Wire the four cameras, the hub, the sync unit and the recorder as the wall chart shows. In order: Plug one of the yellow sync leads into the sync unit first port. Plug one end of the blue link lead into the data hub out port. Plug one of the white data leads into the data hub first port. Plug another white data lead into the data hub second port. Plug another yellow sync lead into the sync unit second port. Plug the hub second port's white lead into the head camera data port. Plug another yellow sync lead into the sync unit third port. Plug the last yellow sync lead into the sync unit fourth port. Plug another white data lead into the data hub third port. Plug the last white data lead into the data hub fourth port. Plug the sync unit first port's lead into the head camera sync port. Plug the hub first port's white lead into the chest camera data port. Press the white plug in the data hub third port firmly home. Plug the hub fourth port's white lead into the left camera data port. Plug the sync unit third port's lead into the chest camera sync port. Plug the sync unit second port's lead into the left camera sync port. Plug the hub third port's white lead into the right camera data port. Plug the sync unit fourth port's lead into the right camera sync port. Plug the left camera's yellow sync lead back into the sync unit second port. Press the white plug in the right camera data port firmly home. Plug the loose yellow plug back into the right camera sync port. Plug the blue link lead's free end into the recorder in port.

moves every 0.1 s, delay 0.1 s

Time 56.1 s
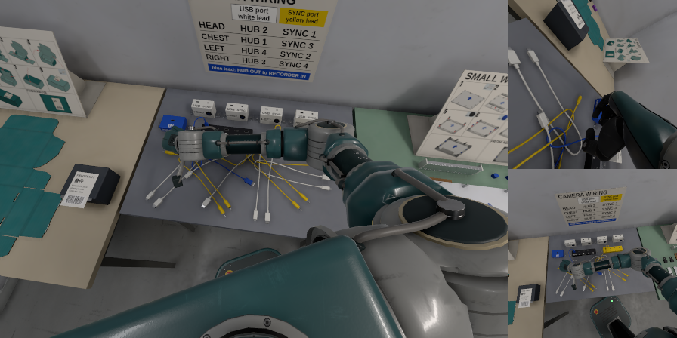C566 R439666340509595530407498536011t517529607i517566608m506544574r490540566l478539560e539607312 E482565

R487505474483507507500
R488504475483507507500e496506494
R488504475483506507500e496506494
R487504476484506508500e497508492
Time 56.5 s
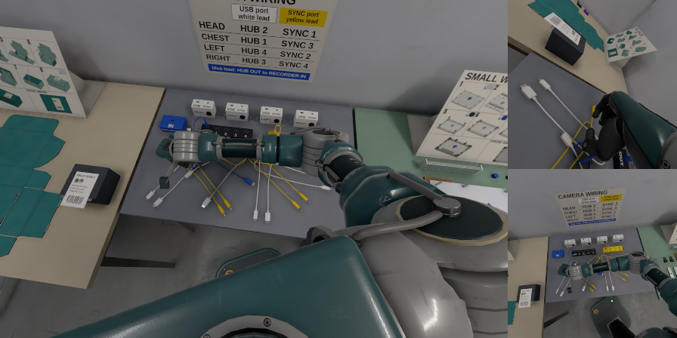C566 R434668329501600505411499545011t517529607i517566608m506544574r490540566l478539560e538610309 E482565

R487505475484507508500e498510489
R488505474484507509500
R488505474484507509500
R488506475484506509500
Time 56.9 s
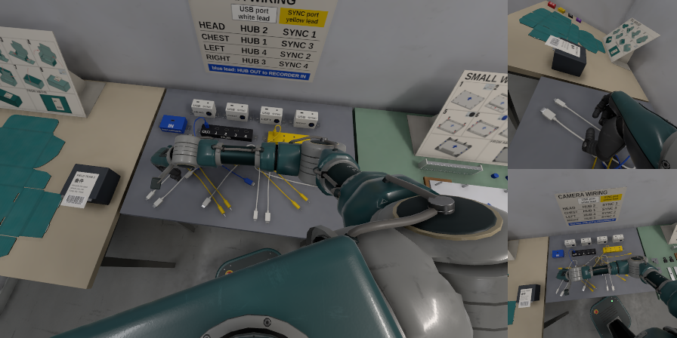C566 R429669320490598486415499553011t517529607i517566608m506544574r490540566l478539560e537614306 E482565

R488506476485506509500
R489509478488506509500
R491512481490505507500
R494514486493503505500
